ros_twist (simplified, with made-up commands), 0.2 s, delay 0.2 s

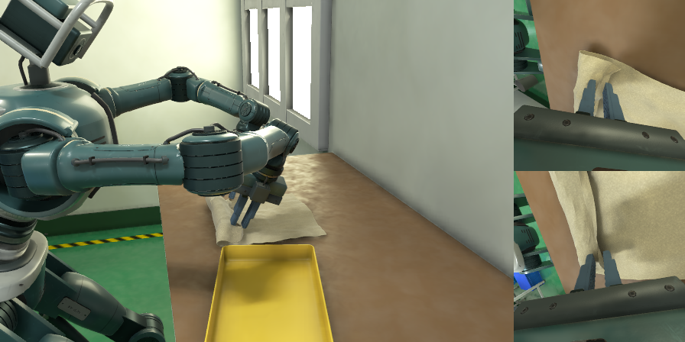R 406 -82 839, -38 19 -90, 92 1 -39, 15. L 405 93 839, -38 -19 -90, 92 0 -39, 14. Base. Camera 259 -1034 1266, 18 93 -31, 98 -20 -2

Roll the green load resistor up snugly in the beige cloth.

right_twist: {linear: {x: 0.006, y: 0.033, z: 0.067}, angular: {x: -0.13, y: -0.45, z: -0.61}}
right_gripper: {position: 0.058}
left_twist: {linear: {x: 0.037, y: 0.117, z: 0.107}, angular: {x: 0.12, y: -0.26, z: -0.02}}
left_gripper: {position: 0.054}
cmd_vel: {linear: {x: 0.000, y: 0.000}, angular: {z: 0.00}}
